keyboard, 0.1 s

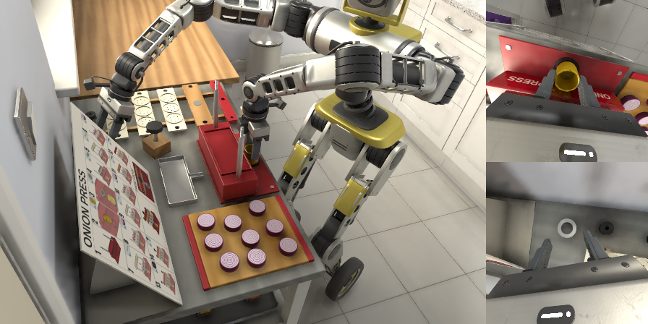R -345 726 883, -39 86 -32, -63 0 77, 62. L 74 748 874, 1 100 1, 33 1 -94, 43. Base. Camera 801, 4 67 74, 100 -6 0

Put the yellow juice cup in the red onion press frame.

L> f1 x2
